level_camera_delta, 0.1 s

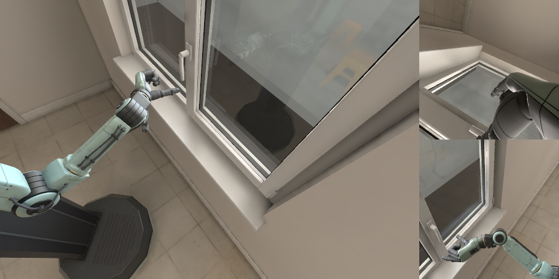R -133 565 608, 66 29 69, -74 8 67, 74, tips 19 -8 149, 19 120 150, 8 52 90, -13 48 80. Camera 1687, 7 85 53, 100 -9 0

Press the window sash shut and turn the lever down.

R473489479482500517508t501495499i501505499m500500500r500500499
